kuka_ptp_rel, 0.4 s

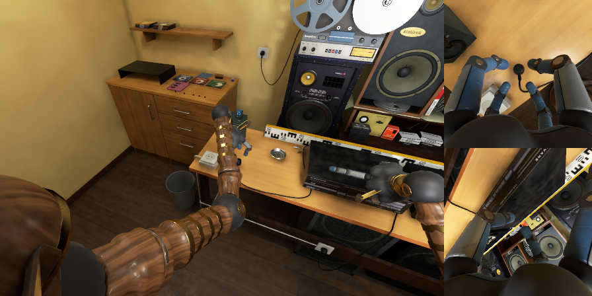R joints 59 41 -68 117 24 -84 29, 789 -308 217, 71 0 -71, 71 -3 71, 27, tips 0 -23 179, 146 0 158, 0 24 179, -145 0 158. L joints -21 49 48 76 -17 -101 70, 864 257 97, 26 -22 -94, 5 -97 24, 62, tips 0 41 179, 40 0 178, 0 -40 179, -41 0 179. Torso joints 321. Camera 116 31 813, 69 29 -66, 39 -92 0

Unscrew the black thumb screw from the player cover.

R: PTP_REL {A1 -3.69, A2 -0.42, A3 2.97, A4 -1.61, A5 -2.13, A6 -3.32, A7 7.45}
R: GRIP(27.8)
L: PTP_REL {A1 -1.05, A2 -1.52, A3 1.18, A4 4.37, A5 1.49, A6 -1.11, A7 -0.36}
L: GRIP(62.0)
